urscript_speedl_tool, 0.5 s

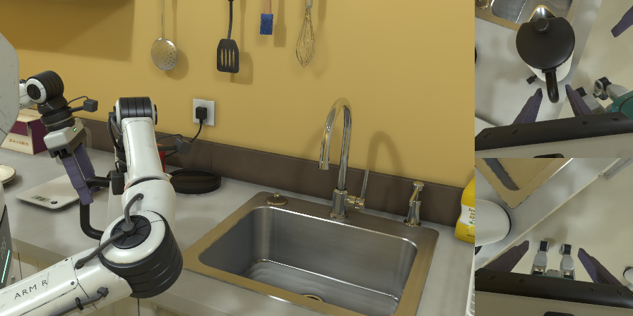R -166 467 809, 0 100 0, 30 0 -95, 128. L -328 460 1058, 31 95 1, 3 0 -100, 60. Camera 612, 1 33 95, 100 -3 0

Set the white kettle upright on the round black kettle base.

speedl(in_tool([0.000, 0.001, 0.075, 0.00, 0.00, 0.00]), a=5) # right
rq_move(0) # right
speedl(in_tool([-0.024, 0.000, 0.073, 0.00, 0.00, 0.00]), a=5) # left
rq_move(135) # left
